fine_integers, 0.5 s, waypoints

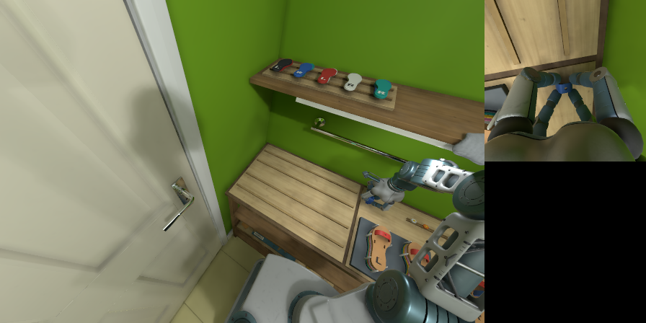R 633 -108 806, 21 -1 -98, 59 -80 13, 26, tips 0 -24 156, 24 0 156, 0 21 156, -24 0 157. Base. Camera 4 205 1496, 53 35 -77, 55 -83 0
63321,-10814,80570,28930,9713,3013,2597,0,-2360,15631,2382,0,15638,0,2137,15625,-2393,0,15660,0,0,0

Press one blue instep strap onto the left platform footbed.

58093,-11691,84619,30244,4472,2274,1091,0,-1526,15247,1047,0,15035,0,1000,15056,-1056,0,15038,-2,0,2
